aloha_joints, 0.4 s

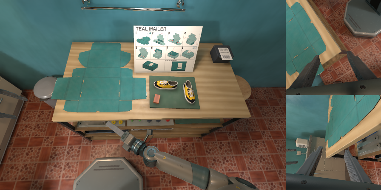R joints 0 56 -60 129 -46 -16 159, 387 -98 83, 61 74 -29, -10 -29 -95, 61. L joints 28 66 -26 127 90 -85 109, 446 302 213, 5 -42 -91, -87 42 -24, 76. Torso joints 765. Base. Camera 190 -222 830, 45 -5 -89, -3 -100 4
[0.481, 1.148, -0.452, 2.223, 1.567, -1.489, 1.906, 0.59, -0.002, 0.980, -1.042, 2.249, -0.810, -0.276, 2.782, 0.48, 0.765, 0.000, 0.000, 0.000]

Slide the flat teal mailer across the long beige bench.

[0.534, 1.018, -0.519, 2.159, 1.511, -1.513, 1.982, 0.53, -0.481, 0.609, -0.470, 2.093, -1.106, 0.171, 2.831, 0.42, 0.765, 0.000, 0.000, 0.000]
